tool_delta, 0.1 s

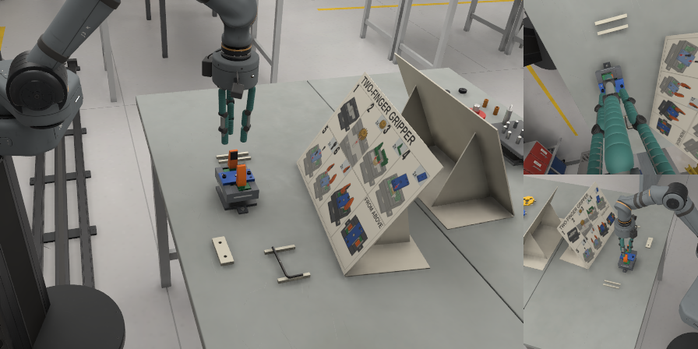R -33 623 1053, -1 100 3, 67 -1 74, 36. Base. Camera 777, 3 57 82, 100 -6 0

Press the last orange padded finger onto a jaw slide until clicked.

R501500466500500500524 B500500500
